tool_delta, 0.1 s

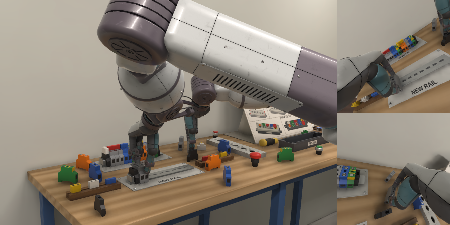R 92 397 1375, 0 100 3, -5 -3 100, 19, tips 21 30 153, 24 82 155, 9 56 79. L -76 397 1115, -4 100 3, 62 5 -78, 19, tips 21 -29 153, 23 -82 154, 9 -55 79. Camera 451, 0 20 98, 100 -2 0

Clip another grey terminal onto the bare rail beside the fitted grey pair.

R502503503500500500485t502517496i502484496m500500500 L498500509498500500485t502483496i502516496m500500500
